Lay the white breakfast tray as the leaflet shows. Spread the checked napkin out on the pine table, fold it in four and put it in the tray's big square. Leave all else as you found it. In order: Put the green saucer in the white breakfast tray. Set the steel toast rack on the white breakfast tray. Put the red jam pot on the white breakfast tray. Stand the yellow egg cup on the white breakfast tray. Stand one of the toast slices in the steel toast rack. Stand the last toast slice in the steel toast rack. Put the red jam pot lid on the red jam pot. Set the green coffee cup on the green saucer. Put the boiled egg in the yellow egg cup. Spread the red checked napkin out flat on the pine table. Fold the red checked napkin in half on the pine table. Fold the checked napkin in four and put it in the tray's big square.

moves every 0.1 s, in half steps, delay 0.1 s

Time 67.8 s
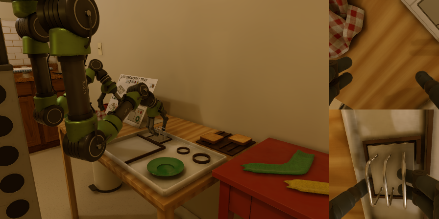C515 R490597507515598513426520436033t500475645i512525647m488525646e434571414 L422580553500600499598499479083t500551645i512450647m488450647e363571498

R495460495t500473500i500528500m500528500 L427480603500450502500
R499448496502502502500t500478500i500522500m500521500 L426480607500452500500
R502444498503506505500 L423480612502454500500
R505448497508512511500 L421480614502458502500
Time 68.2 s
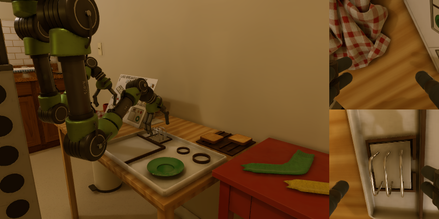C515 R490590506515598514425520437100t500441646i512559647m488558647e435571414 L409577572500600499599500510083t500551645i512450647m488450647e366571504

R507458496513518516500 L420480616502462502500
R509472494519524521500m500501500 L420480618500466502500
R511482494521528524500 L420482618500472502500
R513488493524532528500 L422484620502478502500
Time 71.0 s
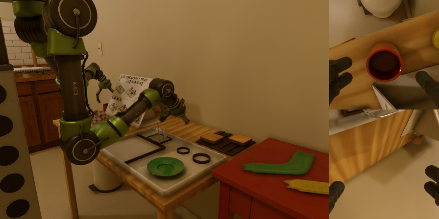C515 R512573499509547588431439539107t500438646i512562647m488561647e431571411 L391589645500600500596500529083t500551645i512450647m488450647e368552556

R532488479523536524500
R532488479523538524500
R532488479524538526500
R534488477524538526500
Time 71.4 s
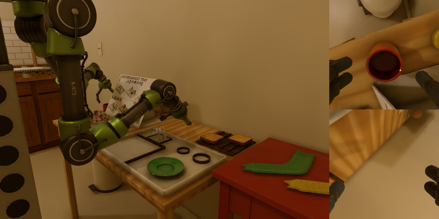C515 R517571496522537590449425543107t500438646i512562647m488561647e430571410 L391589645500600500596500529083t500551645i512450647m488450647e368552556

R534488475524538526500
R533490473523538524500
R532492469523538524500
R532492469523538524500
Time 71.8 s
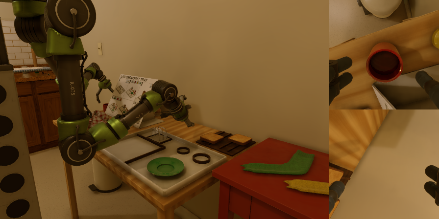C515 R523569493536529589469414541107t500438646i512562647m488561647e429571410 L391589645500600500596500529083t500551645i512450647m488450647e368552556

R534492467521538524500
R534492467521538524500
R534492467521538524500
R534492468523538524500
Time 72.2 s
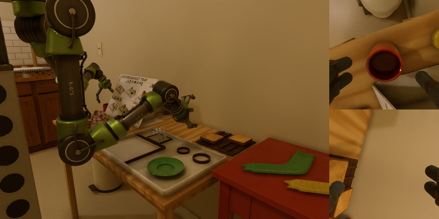C515 R529568488551524583489407534107t500438646i512562647m488561647e428571410 L391589645500600500596500529083t500551645i512450647m488450647e368552556

R534494467523538524500
R534494467523538524500
R532494465521538524500
R531494463521540524500
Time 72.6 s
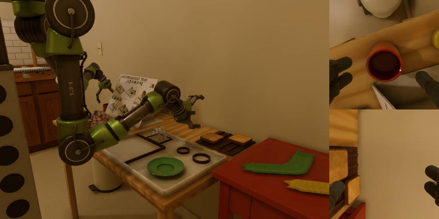C515 R535567482564522574508403522107t500438646i512562647m488561647e428571410 L391589645500600500596500529083t500551645i512450647m488450647e368552556

R529496461521540524500
R527498460521540524500
R527500460521538524500
R527500460521538524500
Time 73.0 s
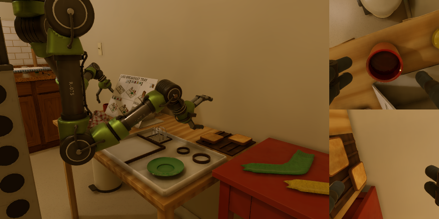C515 R539567476576523561524403507107t500438646i512562647m488561647e429571411 L391589645500600500596500529083t500551645i512450647m488450647e368552556

R526500458523538524500
R526500458521540524500
R526500458521540524500
R526500458521540524500
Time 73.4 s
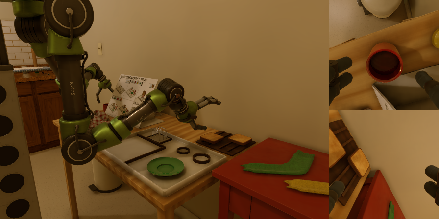C515 R544567470584527547536407489107t500438646i512562647m488561647e430571412 L391589645500600500596500529083t500551645i512450647m488450647e368552556

R524500458521540524500
R522502459521540524500
R520502459521538524500
R518502458521538524500
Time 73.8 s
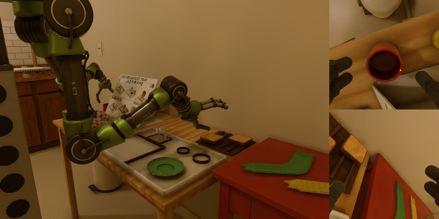C515 R548567463589534531543415469107t500438646i512562647m488561647e433571413 L391589645500600500596500529083t500551645i512450647m488450647e368552556

R516504458521538524500
R514504458522540526500
R514504458522540526500
R514504458521540524500
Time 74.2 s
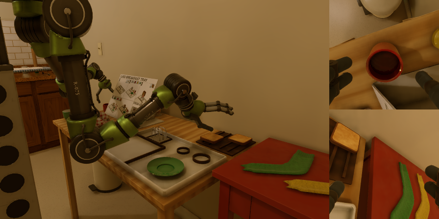C515 R550568457589542518546425452107t500438646i512562647m488561647e436571414 L391589645500600500596500529083t500551645i512450647m488450647e368552556

R514504456519540525500
R514504456519538525500
R514502458519538525500
R512504459521538524500
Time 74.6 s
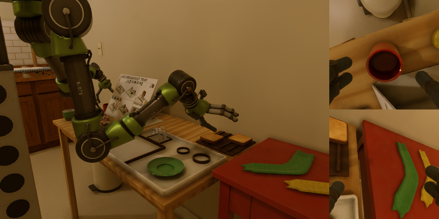C515 R552569449584554503542439433107t500438646i512562647m488561647e440571415 L391589645500600500596500529083t500551645i512450647m488450647e368552556

R510504459521540524500
R508504460522540526500
R505504464519538525500
R505502474514526518500
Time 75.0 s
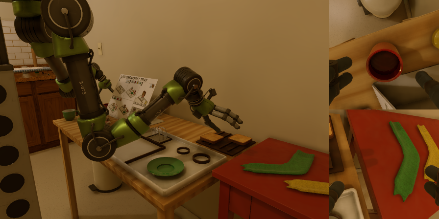C515 R554570443575566493533453418107t500438646i512562647m488561647e445571416 L391589645500600500596500529083t500551645i512450647m488450647e368552556

hold
R501500494503506504500
hold
hold
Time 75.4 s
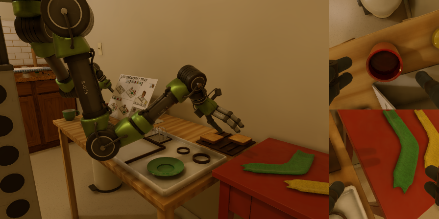C515 R554571441570570489528459413107t500438646i512562647m488561647e448570416 L392589645500600500596500529083t500551645i512450647m488450647e368552556

hold
hold
hold
L501496496
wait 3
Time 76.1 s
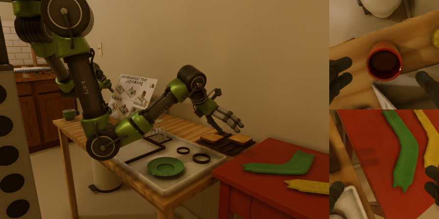C515 R554571441570570489528459413107t500438646i512562647m488561647e448570416 L392589645500600500596500529083t500551645i512450647m488450647e368552556

hold
R499500486506512509500
R501502475513524516500
R501502467517534523500
R503504465519538525500
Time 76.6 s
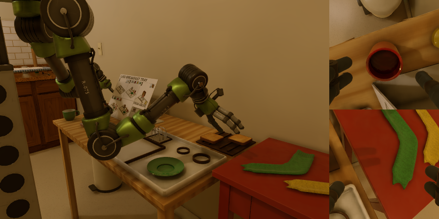C515 R554571439566574487523464410107t500438646i512562647m488561647e450570416 L392589645500600500596500529083t500551645i512450647m488450647e368552556

R503502465520538527500
R503502463520538527500
R503502463520538527500
R501502465520540527500
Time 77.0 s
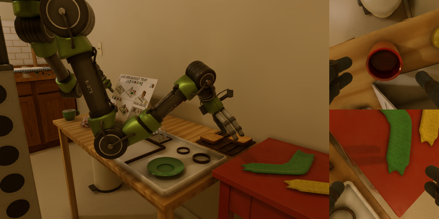C515 R554572433552584483508476403107t500438646i512562647m488561647e455569416 L392589645500600500596500529083t500551645i512450647m488450647e368552556

R499500467519540525500
R500500469520540527500
R498498472520538527500
R498496472520538527500
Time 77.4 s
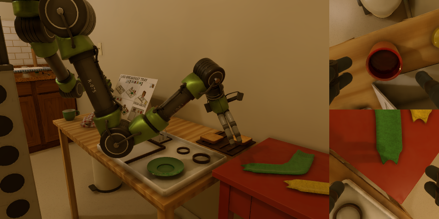C515 R554572428535592484489487402107t500438646i512562647m488561647e460567415 L392589645500600500596500529083t500551645i512450647m488450647e368552556

R496496472520538527500
R498496472520538527500
R498498472520538527500
R498498472520538527500
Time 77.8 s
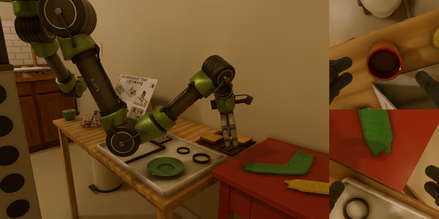C515 R553572424518598489470495405107t500438646i512562647m488561647e466566413 L392589645500600500596500529083t500551645i512450647m488450647e368552556

R497498474519534523500
R498496478517530521500
R496498482513524516500
R497498486509518513500
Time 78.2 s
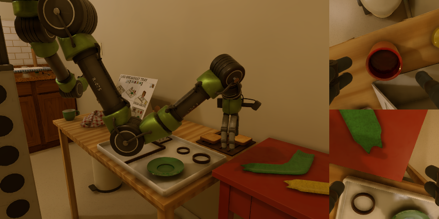C515 R552572421505600496454499411107t500438646i512562647m488561647e470564411 L392589645500600500596500529083t500551645i512450647m488450647e368552556

hold
hold
hold
hold
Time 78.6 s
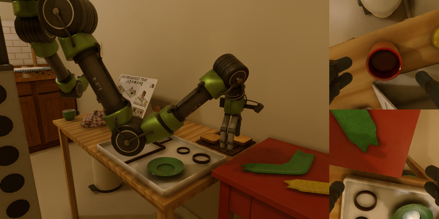C515 R552572420500600500447500415107t500438646i512562647m488561647e471564410 L392589645500600500596500529083t500551645i512450647m488450647e368552556

L500508500t500495500i500503500m500503500
L500520500i500504500m500504500
L500540500t500495500
L498552498t500495500i500504500m500504500
L498552498t500495500i500504500m500504500
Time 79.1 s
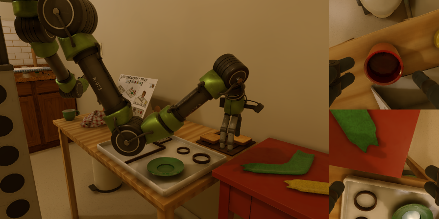C515 R552572420500600500447500415107t500438646i512562647m488561647e471563410 L392593645500600500596500529075t500546645i512453647m488453647e368552556

L498542498500500502500t500495500i500504500m500504500
L500526498t500495500i500505500m500505500
Lt500495500
Lt500495500i500505500m500505500
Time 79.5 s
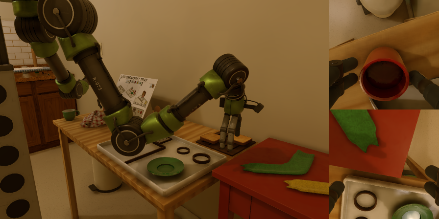C515 R552572420500600500447500415107t500438646i512562647m488561647e471564410 L392599645500600500596500529064t500540645i512458647m488458647e368553555

Lt500495500i500505500m500505500
Lt500495500i500505500m500505500
Lt500501500i500505500m500505500
Lt500501500i500505500m500505500
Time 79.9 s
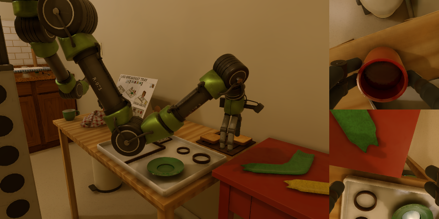C515 R552572420500600500447500415107t500438646i512562647m488561647e471564410 L392600645499600500596501529055t500535645i512463647m488463647e368553554

Lt500499500i500501500m500501500
Lt500493499i500502499m500502499
Lt500488498i500505499m500505499
Lt500487497i500508498m500508498
Lt500489498
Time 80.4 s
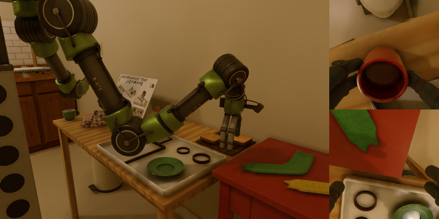C515 R552572420500600500447499415107t500438646i512562647m488561647e471564410 L392600645499600500596501529051t500534645i512465647m488465647e368553554

L498490498t500489498i500510498m500510498
L497482496
L490468490
L481458477
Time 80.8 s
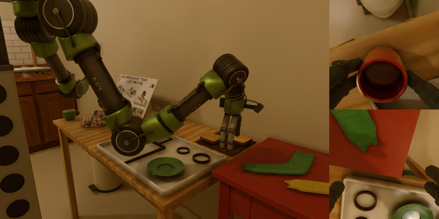C515 R552572420500600500447499415107t500438646i512562647m488561647e471564410 L392599645499600500596501529051t500533645i512465646m488465646e368553554

L465448456500498500500
L453442438500496500500
L442440416
L436442399500496500500
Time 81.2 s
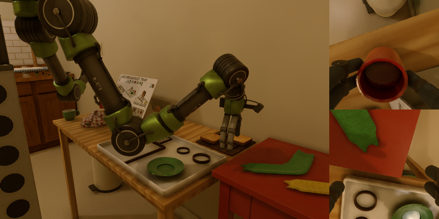C515 R552572420500600500447499415107t500438646i512562647m488561647e471564410 L386591639500600500595500531051t500533645i512465646m488465646e367556550

L445446383498496500500
L458450376
R500500498 L484456371
L506464370498500500500
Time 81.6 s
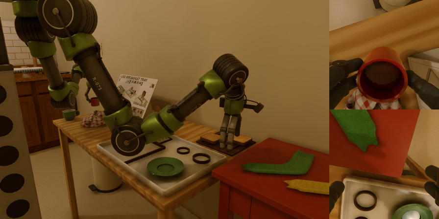C515 R552572420500600500447500415107t500438646i512562647m488561647e471564410 L378582621500600501595500532051t500533645i512465646m488465646e363562539

L535474372498504500500
L556480374
L575486379498508498500
L586490382498510498500
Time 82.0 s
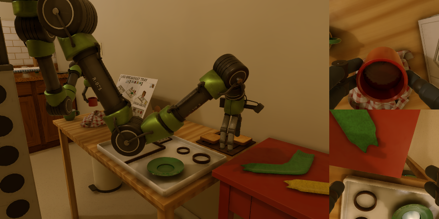C515 R552572420500600500447499415107t500438646i512562647m488561647e471564410 L383578601499600500595501531051t500533645i512465646m488465646e364568524

L593494387500512498500
L596498391500512500500
L599500394500514500500
L601500394498516500500
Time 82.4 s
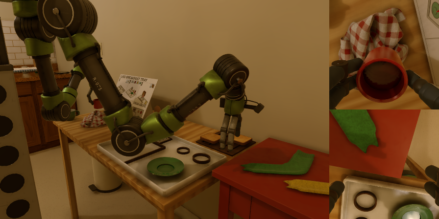C515 R552572419500600500447499415107t500438646i512562647m488561647e471563410 L397578583499600501597501525051t500533645i512465646m488465646e366571510

L601502396498516498500
L601502396498518498500
L599504394500518498500
L599504394500520498500
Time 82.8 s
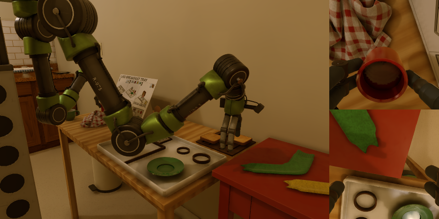C515 R552572419500600500447499415107t500438646i512562647m488561647e471563410 L414578566499600500599501516051t500533645i512465646m488465646e365571501

L596504393500520498500
L596504393500520498500
L594506391500522498500
L594508389498522498500
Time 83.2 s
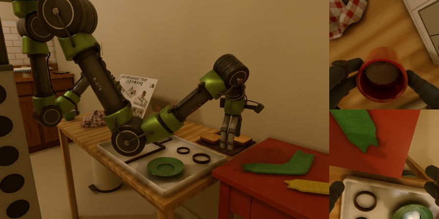C515 R552572419500600500447500415107t500438646i512562647m488561647e471563410 L429579549499600501600501505051t500533645i512465646m488465646e362571497

L594508389498522498500
L594508389498522498500
L594508389500524498500
L594510389500524498500
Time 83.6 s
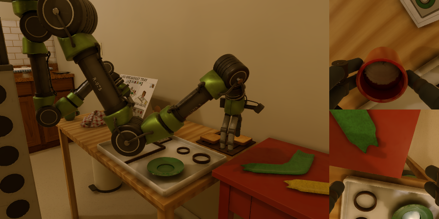C515 R552572419500600500447499415107t500438646i512562647m488561647e471563410 L444580531499600501600501493051t500533645i512465646m488465646e362571498

L594510389500524498500
L594510389498526498500
L596510389498526498500
L596510391498528498500
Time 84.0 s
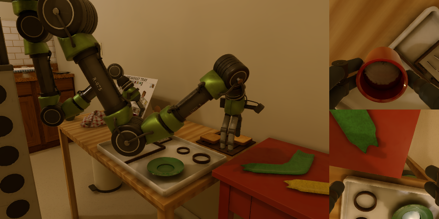C515 R552572419500600500447500415107t500438646i512562647m488561647e471563410 L459582513499600501598501479051t500533645i512465646m488465646e369571500

L598508392498528498500
L599508394498530498500
L602506398500530498500
L604506399500532498500
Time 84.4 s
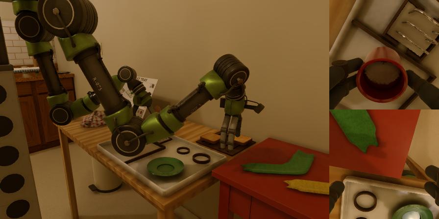C515 R552572419500600500447500415107t500438646i512562647m488561647e471564410 L474584496499600500593501464051t500533645i512465646m488465646e381570500

L607506403500532498500
L609506406498534498500
L614504409498536498500
L617502413498538498500
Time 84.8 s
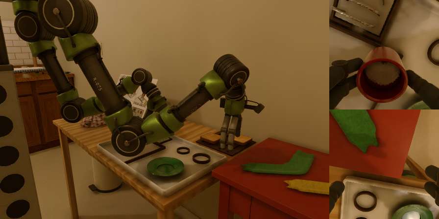C515 R552572419500600500447500415107t500438646i512562647m488561647e471564410 L491586480499600501586501448051t500533645i512465646m488465646e396566496

L617500415500540498500
L620500418500540498500
L621500422500540498500
L622500426498540498500
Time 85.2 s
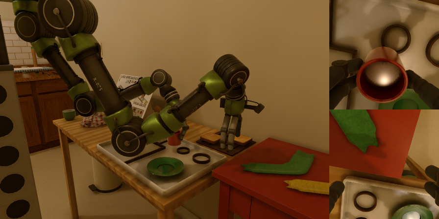C515 R552572419500600500447500415107t500438646i512562647m488561647e471564410 L510587466499600501572501431051t500533645i512465646m488465646e413557491

L613502434498538498500
L601508445498534498500
L577514458500526498500
L554520473500518498500
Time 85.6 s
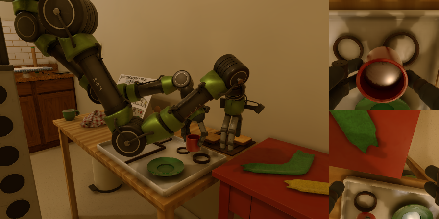C515 R552572419500600500447500415107t500438646i512562647m488561647e471564410 L527588454499600500557501418051t500533645i512465646m488465646e431542486

L530520486
L513518495
L504510499500502498500
hold
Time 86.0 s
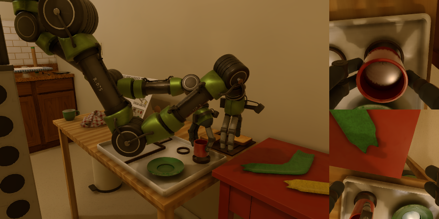C515 R552572419500600500447500415107t500438646i512562647m488561647e471564410 L533592451499600501552501415051t500533645i512465646m488465646e439533484

hold
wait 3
L495496503
L493496504
hold
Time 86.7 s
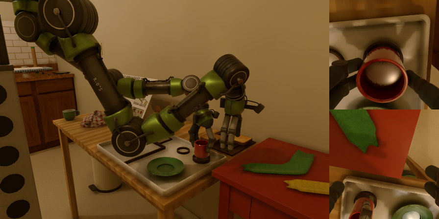C515 R552572419500600500447500415107t500438646i512562647m488561647e471564410 L533593452500600500552501414051t500533645i512465646m488465646e439532484

hold
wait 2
L498498498
L497500496
L497504495
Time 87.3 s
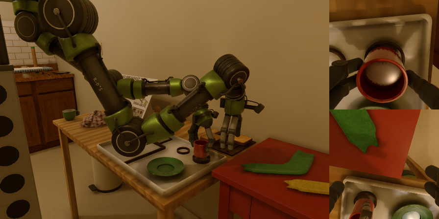C515 R552572419500600500447500415107t500438646i512562647m488561647e471564410 L533593452500600500552501414051t500533645i512465646m488465646e439533484

L497508496
L497510496
L498510498
L498510498
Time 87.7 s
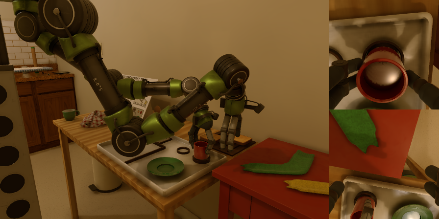C515 R552572419500600500447500415107t500438646i512562647m488561647e471564410 L533594451499600500552501414051t500533645i512465646m488465646e439533483

L498510500
L496510501
L496512501
L496496501
